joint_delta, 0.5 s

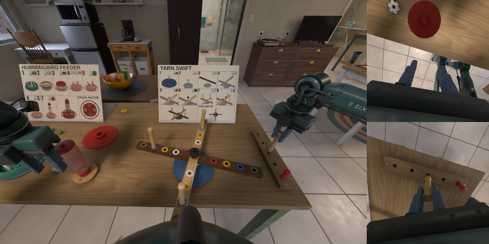R joints 84 59 -83 92 -93 92 -88, 492 -340 979, 1 1 -100, -86 -51 -1, 17. L joints 102 90 -89 133 -81 100 -131, 296 351 1042, 0 0 -100, 10 -100 0, 48. Torso joints 417. Base. Camera 114 3 1354, 77 3 -64, 4 -100 0

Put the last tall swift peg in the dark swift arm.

R565485520647559571667483 B500500500
